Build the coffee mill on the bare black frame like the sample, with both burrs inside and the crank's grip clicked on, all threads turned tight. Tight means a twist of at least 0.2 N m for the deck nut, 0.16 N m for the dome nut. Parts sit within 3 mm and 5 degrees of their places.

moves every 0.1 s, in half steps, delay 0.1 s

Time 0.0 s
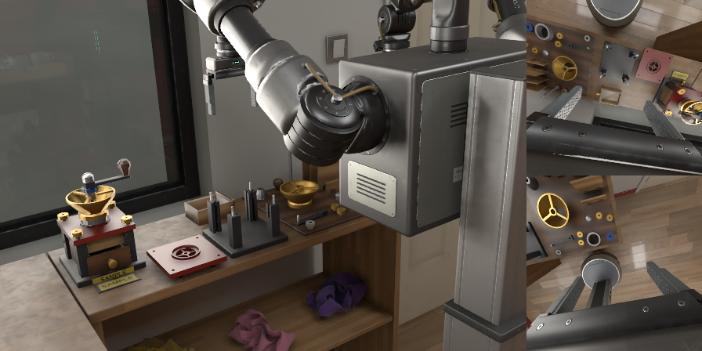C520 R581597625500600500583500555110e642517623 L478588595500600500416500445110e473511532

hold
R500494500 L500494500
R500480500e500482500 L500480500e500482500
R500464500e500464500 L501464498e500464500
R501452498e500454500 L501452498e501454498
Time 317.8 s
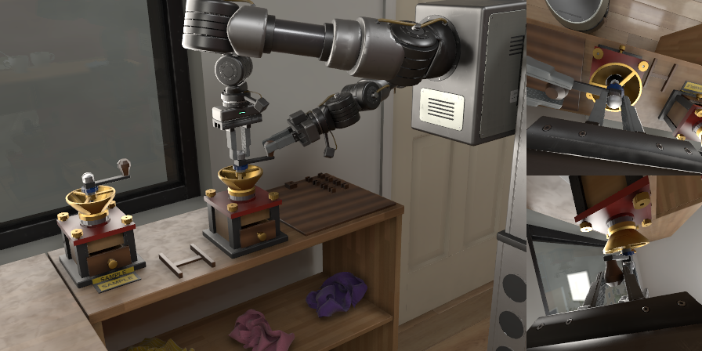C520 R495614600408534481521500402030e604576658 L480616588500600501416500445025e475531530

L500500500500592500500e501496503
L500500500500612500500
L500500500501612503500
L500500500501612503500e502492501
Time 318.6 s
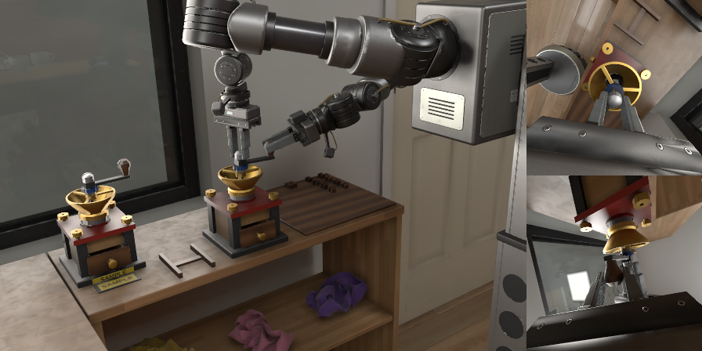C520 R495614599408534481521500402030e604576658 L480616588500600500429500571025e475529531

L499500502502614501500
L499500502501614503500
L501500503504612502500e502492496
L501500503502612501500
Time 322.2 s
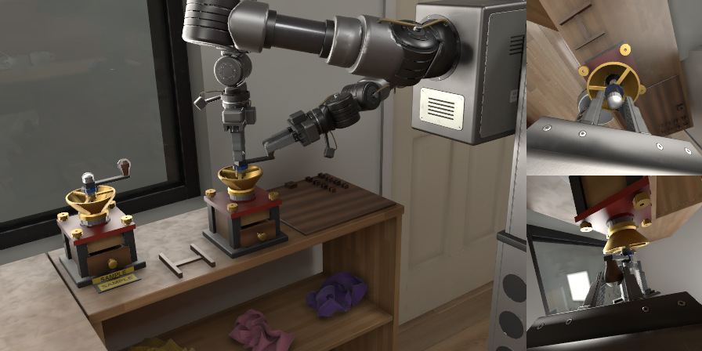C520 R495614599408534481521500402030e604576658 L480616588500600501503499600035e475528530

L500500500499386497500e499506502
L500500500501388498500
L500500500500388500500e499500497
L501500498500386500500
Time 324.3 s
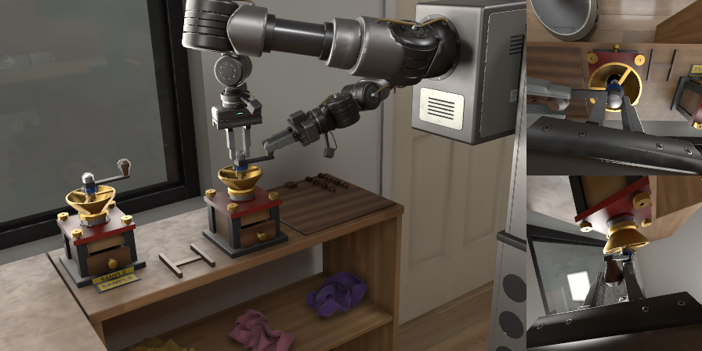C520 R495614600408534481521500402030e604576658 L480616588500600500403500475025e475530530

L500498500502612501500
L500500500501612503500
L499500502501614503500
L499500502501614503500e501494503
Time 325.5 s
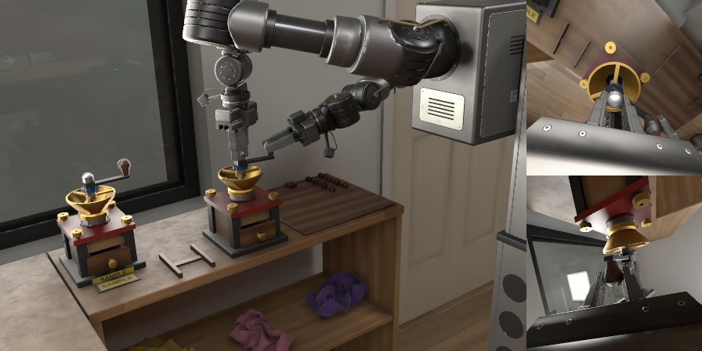C520 R495614599408534481521500402030e604576658 L480616588500600499562501578025e475527532

L500500500503612499500e502494492
L502500501503612499500
L502500501502614501500
L502500501500614500500
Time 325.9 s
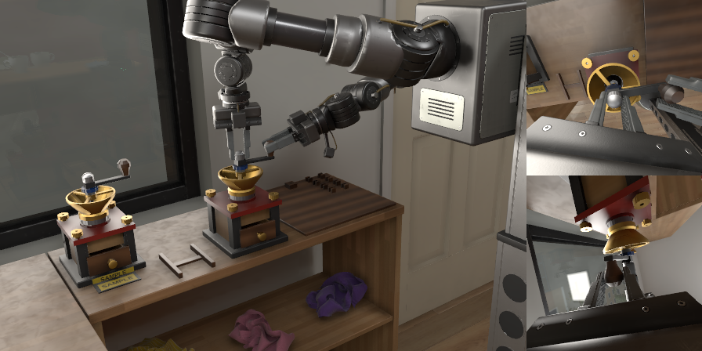C520 R495614599408534481521500402030e604576658 L480616588500600500600500507025e476526531

L500500500500614500500e502492501
L500500500502614501500
L502500501502614501500
L501500503501604503510
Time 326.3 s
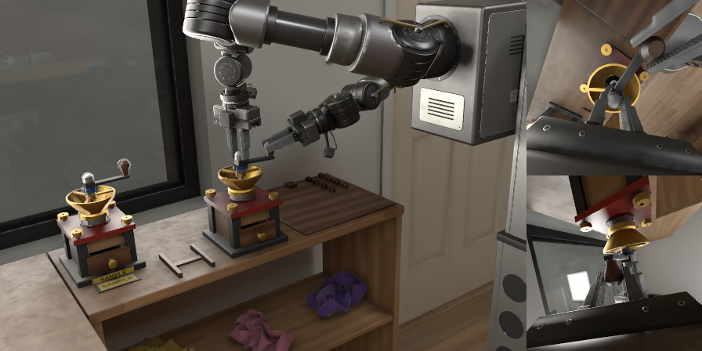C520 R495614600408534481521500402031e604576658 L480617588500600500571500430025e476525531

L499500502502568501500e503494504
L499500502500526500500
L500498500500504500500
hold
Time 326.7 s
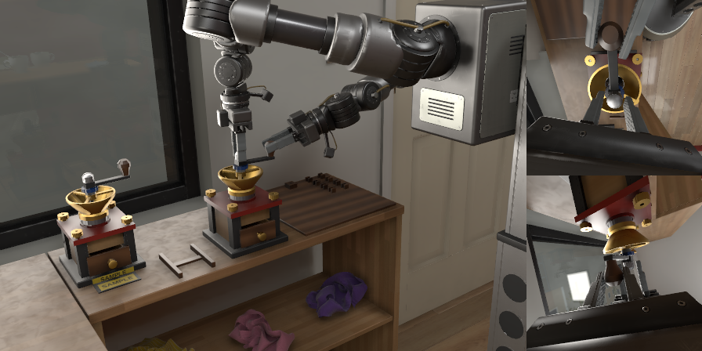C520 R495614600408534481521500402030e604576658 L480617588500600500528500404035e476524532

hold
hold
L502500501500456500500
L502500501500412500500
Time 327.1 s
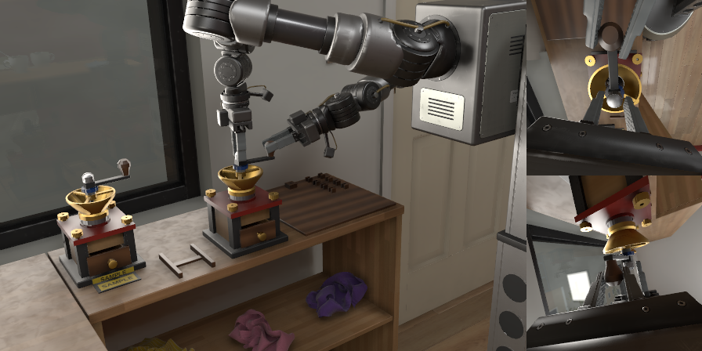C520 R495614599408534481521500402030e604576658 L480616588500600501528501404035e476524532

L501500498500394500500
L501500498500394500500e499502497
L500500500501394498500
L500498500501392498500
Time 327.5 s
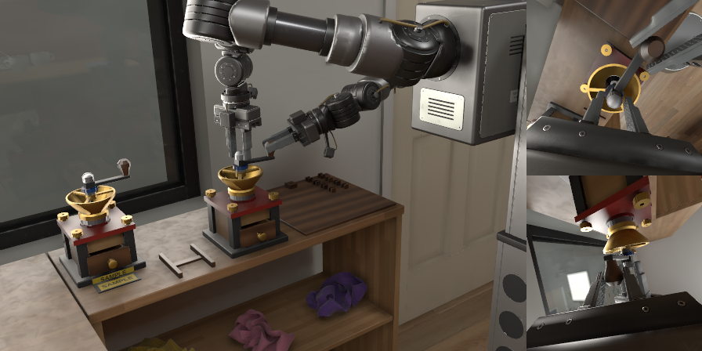C520 R495614600408534481521500402030e604576658 L480617588500600501584501445035e476526531

L500500500498394499500
L500500500498392499500e499500502
L500500500500394500500
L502498501500394500500
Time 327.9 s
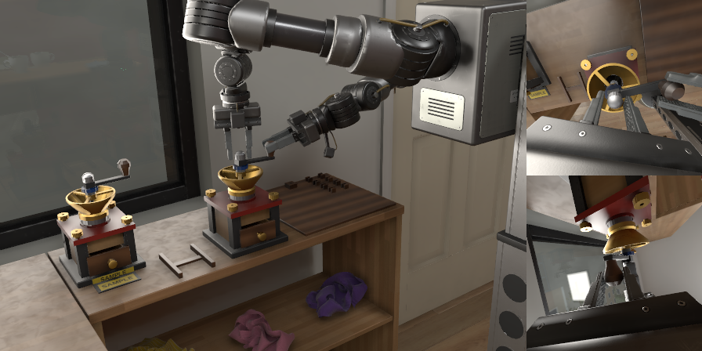C520 R495614600408534481521500402030e604576658 L480617588500600500598500521035e475527531

L503500499500394500500e500502500
L500500500501392498500
L500500500501392498500
L500500500500392500500
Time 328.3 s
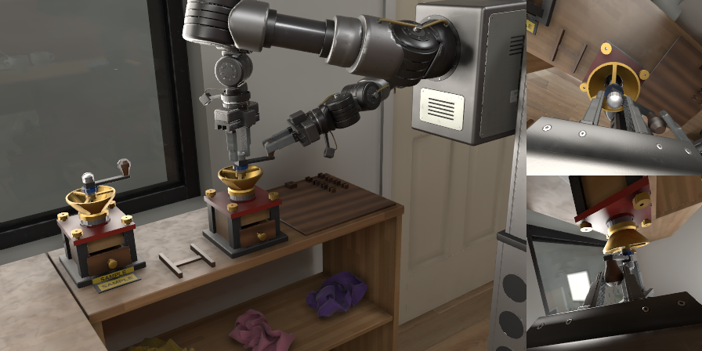C520 R495614600408534481521500402030e604576658 L480616588500600501554499584035e475528530

L500500500498394499500e499500502
L502500501499392497500
L502498501500394500500
L501500498500392500500e500502500
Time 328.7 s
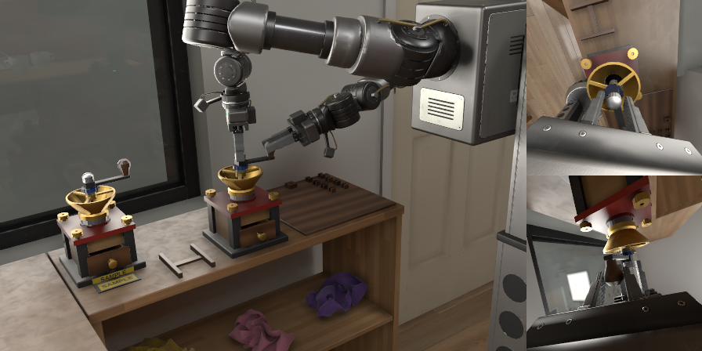C520 R495614600408534481521500402030e604576658 L480617588500600501479499598035e475529530

L500500500501394498500
L502498501501394498500
L502498501498392499500
L500500500498392499500e500500504
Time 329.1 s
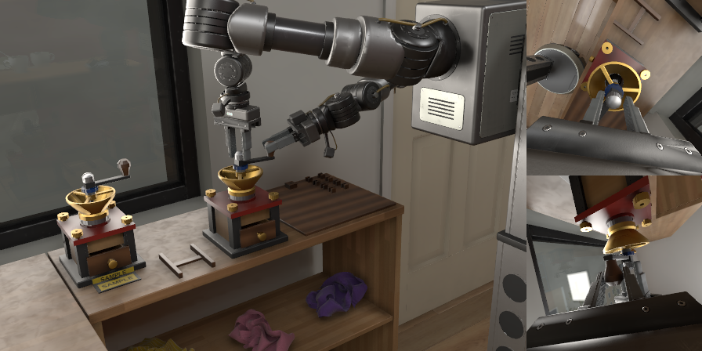C520 R495614600408534481521500402030e604576658 L480616588500600501416499554035e475530530

L500500500501392498500
L500500500501394498500
L501500498498394499500e499502502
L500500500498400499500
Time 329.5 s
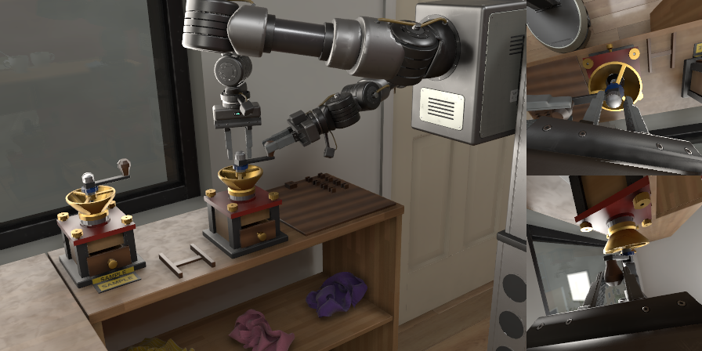C520 R495614600408534481521500402030e604576658 L480617588500600501402500478035e475531530

L502498501500436500500
hold
hold
L500500500500500500465
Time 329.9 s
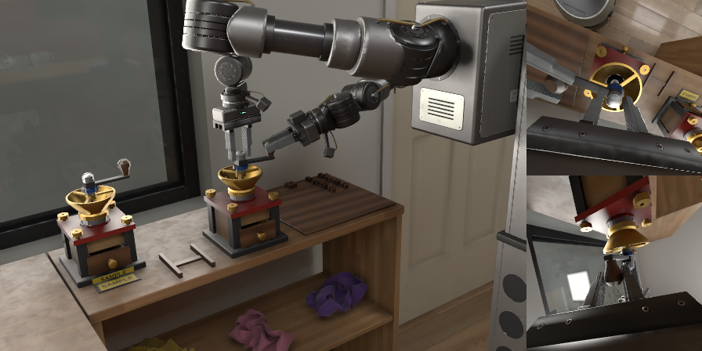C520 R495614600408534481521500402030e604576658 L480616588500600500424500436035e474531530

hold
hold
hold
hold
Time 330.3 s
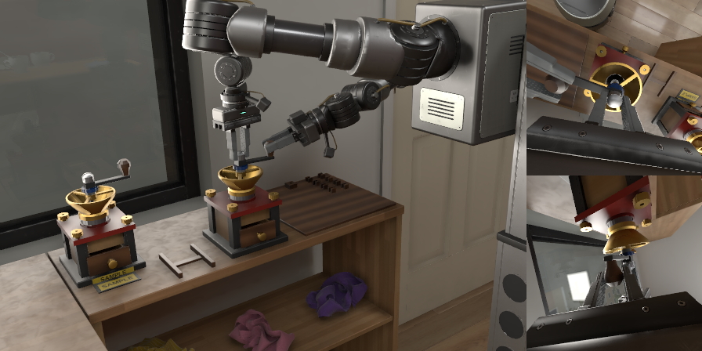C520 R495614600408534481521500402030e604576658 L480616588500600500424500435025e474531530

hold
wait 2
L503500499500546500500
L503500499500592500500e501494498
L500500500500610500500
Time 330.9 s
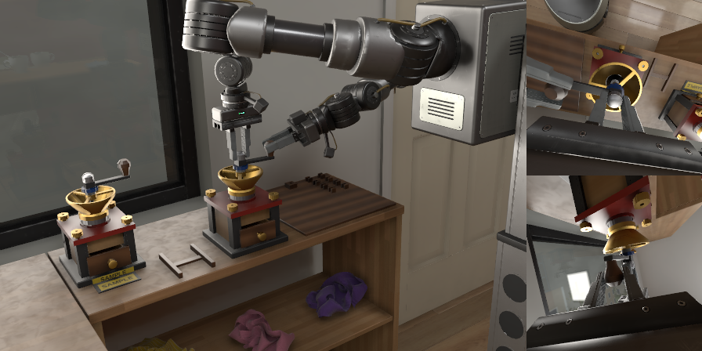C520 R495614600408534481521500402030e604576658 L480616588500600500411500454025e474531530

L500500500500614500500
L500500500502614501500e502494501
L500500500502612501500
L500500500501612503500
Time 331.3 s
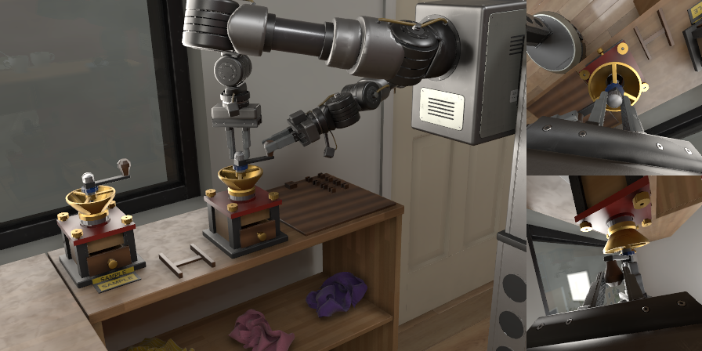C520 R495614600408534481521500402030e604576658 L480616588501600501406500534025e475530530

L500500500501612503500
L500500500501614503500e503492504
L499500502501614503500
L499500502501614503500
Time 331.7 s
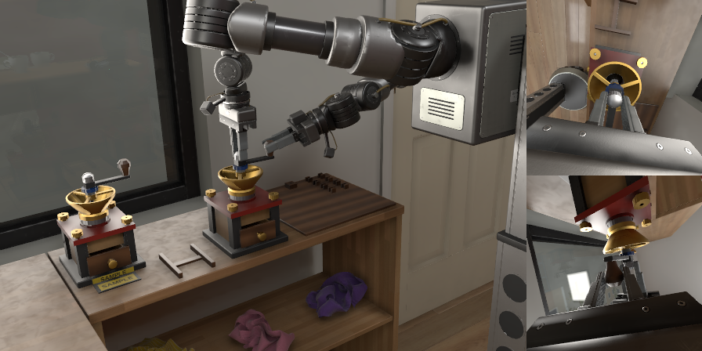C520 R495614599408534481521500402030e604576658 L480617588500600500462500593024e475529530

L499500502502612501500
L499500502502614501500e503490499
L499500502502612501500
L502500501502612501500
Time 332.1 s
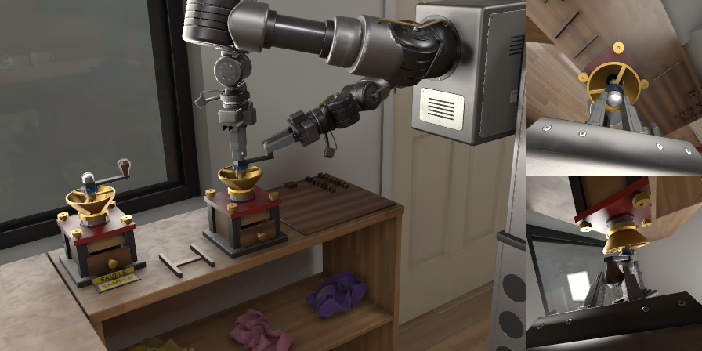C520 R495614599408534481521500402030e604576658 L480617588500600500543500590024e475528531

L502500501502614501500
L501500503502614501500e501494498
L501500503503612499500
L502500501503612499500
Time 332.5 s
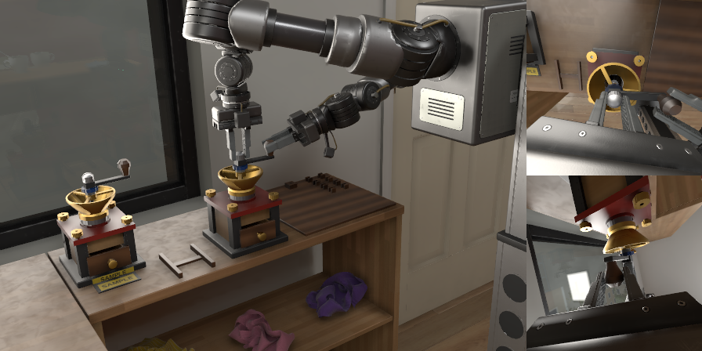C520 R495614599408534481521500402030e604576658 L480617588500600500596500529024e475527531

L502500501500608500500e501496498
L502500501500586500500
L502500501500558500500
L500500500500530500500
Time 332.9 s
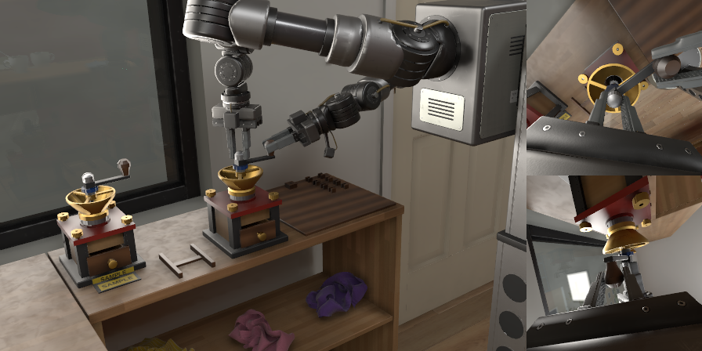C520 R495614599408534481521500402031e604576658 L480617588500600500592500461024e476526531

hold
hold
hold
L500500500500528500500
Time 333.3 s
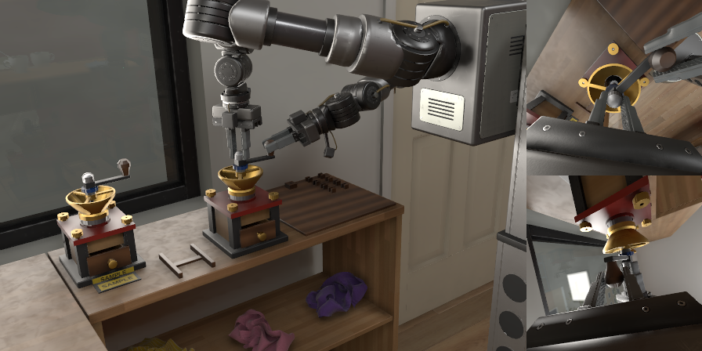C520 R495614599408534481521500402031e604576658 L480617588500600500589500454024e476526531

L500500500500554500500
L503500499500542500500e501496503
hold
hold
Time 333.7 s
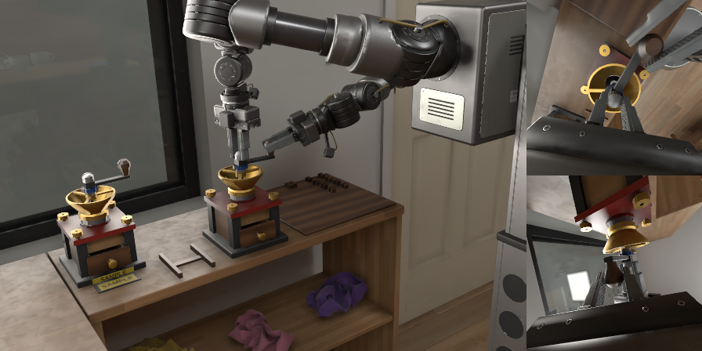C520 R495614600408534481521500402031e604576658 L480617588500600500574500433024e476526531

L500500500500500500500
hold
L500500500500506500500
L500500500500538500500
L500500500500568500500
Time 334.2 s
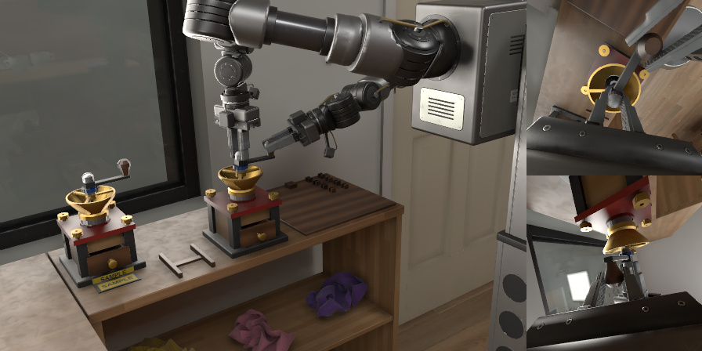C520 R495614600408534481521500402031e604576658 L480617588500600500573500432024e476526531

L500500500502552501500
L502500501502522501500e503490499
R498500504500502500500
hold
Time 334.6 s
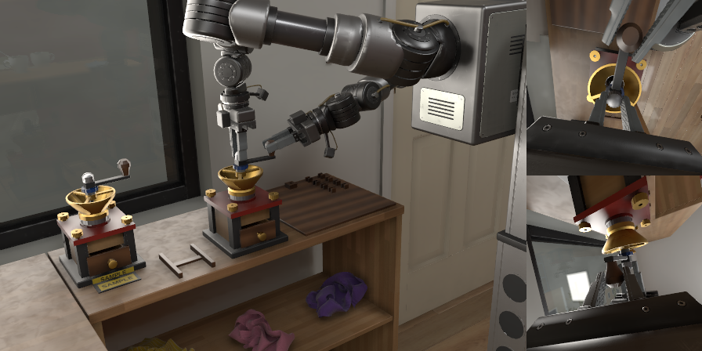C520 R496614599408534480521500402031e604576658 L480617588500600501547501412024e476525531

hold
L499500497500484500500
L496500495500468500500
L490500493500474500500
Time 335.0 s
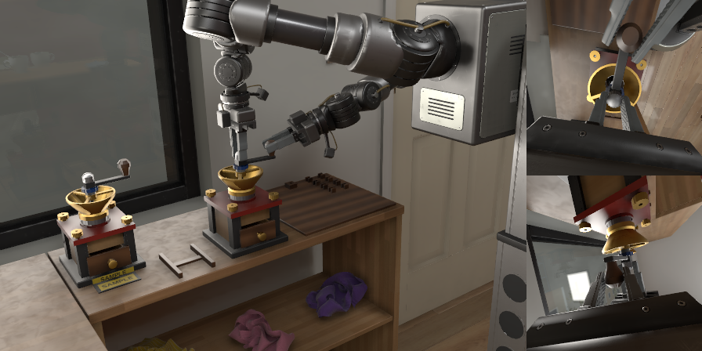C520 R495614599408534481520500402031e604576658 L480617588500600501551501414024e476525531

L489500492
hold
R502500501
L500500500
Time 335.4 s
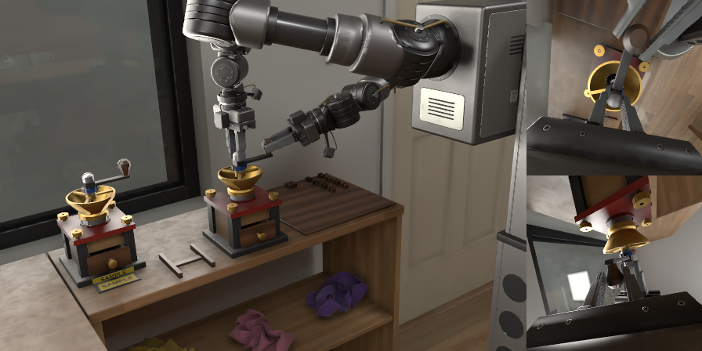C520 R495614599408534481520500402031e604576658 L479617587501600501560501420024e476526529

L504500502
L507500504
L507500504499500502511
L505498503500500500500
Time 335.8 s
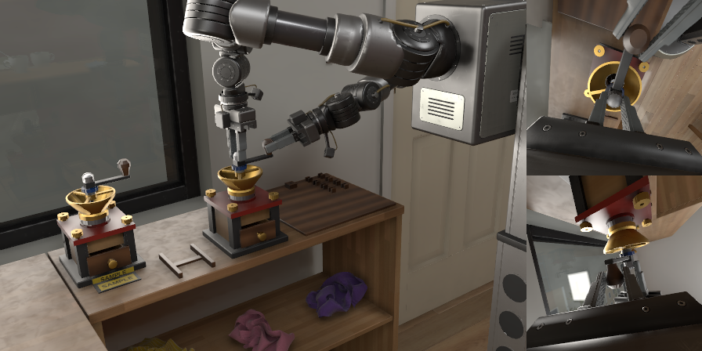C520 R495614600408534481520500402031e604576658 L479617587500600501560501420024e476525531

hold
hold
R501498498500500500520 L500498500
L500486500
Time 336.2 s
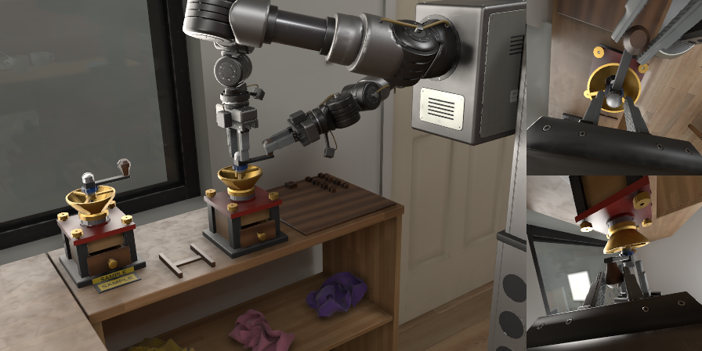C520 R495614600408534481520500402030e604576658 L480617588500600501560501420035e476525531

R503498499 L500470500
R516494504 L503444499
R535488507 L505422494500500500525
R563476513 L513412484
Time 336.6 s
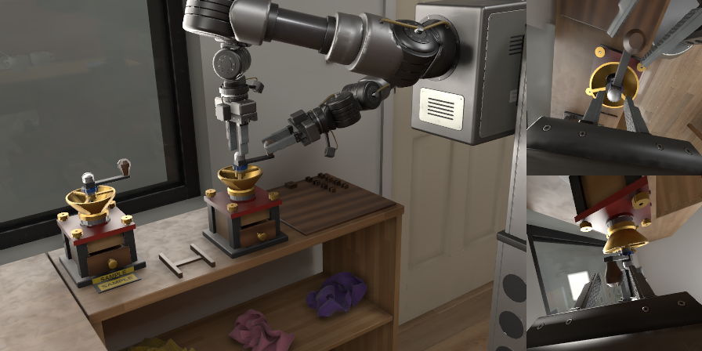C520 R496613600408534481520500402050e605576659 L480610588500600501560501420035e477522529

R586466518 L521414473
R594454520 L524426467e517468464
R590444518 L521442468e520462470
R576442515 L514462478e516470479
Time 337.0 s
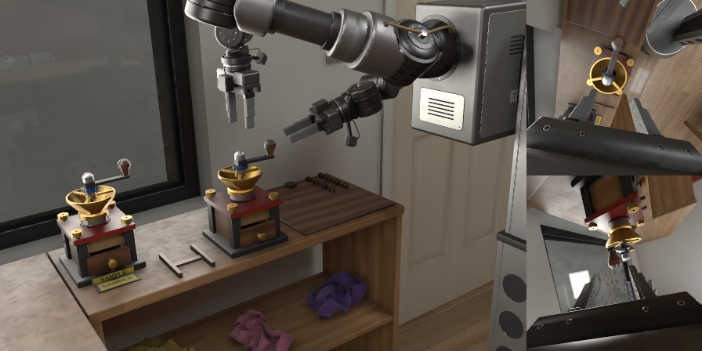C520 R513607603408534481520500402050e614572671 L483593583500600501560501420060e480516522

R561446512 L507476486e511480488
R543460509 L504490493
R524476506
R512488504e505484507
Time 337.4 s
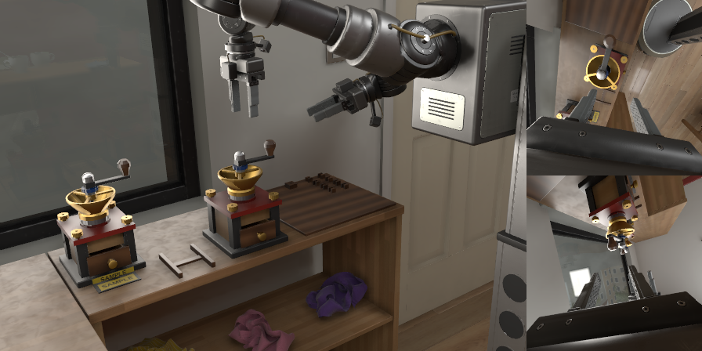C520 R526596606408534481520500402050e621564679 L485587579500600501560501420060e482512518

R504496502e501490503
Re498494499
hold
hold
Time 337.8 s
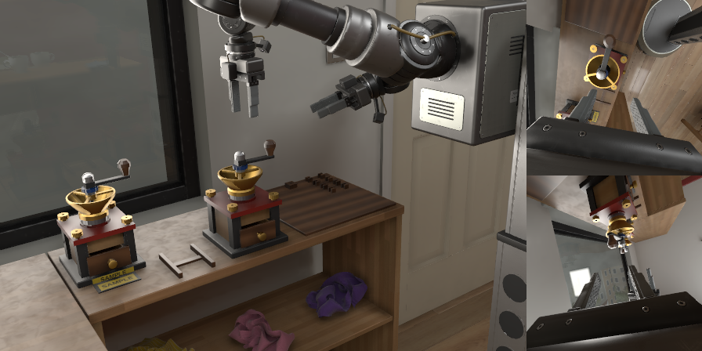C520 R528594606408534481520500402050e621562680 L485587579500600501560501420060e482512518

hold
hold
hold
hold
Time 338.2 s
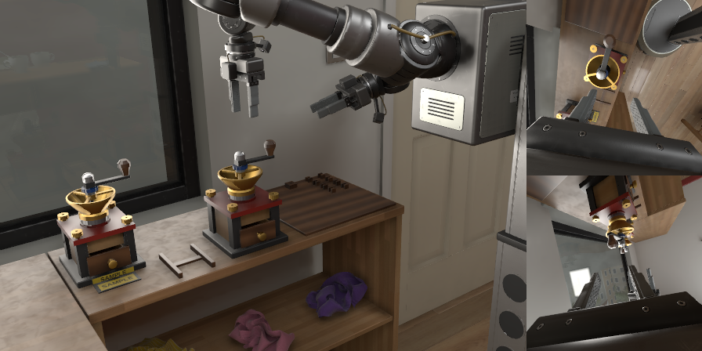C520 R528594606408534481520500402050e621562680 L485587579500600501560501420060e482512518

hold
hold
hold
hold
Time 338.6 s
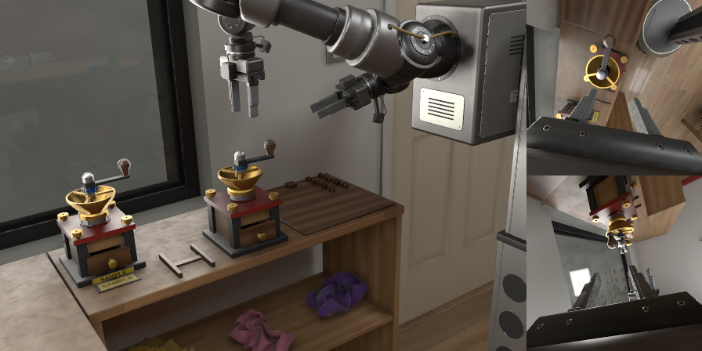C520 R528594606408534481520500402050e621562680 L485587579500600501560501420060e482512518

done
